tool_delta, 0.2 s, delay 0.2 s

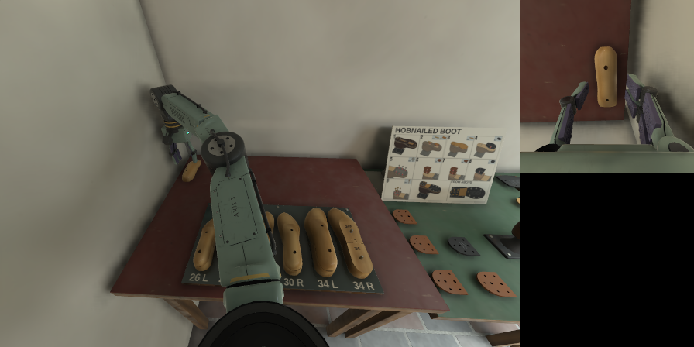R -309 436 600, 0 100 -1, -100 0 9, 61. Base. Camera 1351, 0 65 76, 100 0 0

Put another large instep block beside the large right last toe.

R497499506500499500500 B500500500
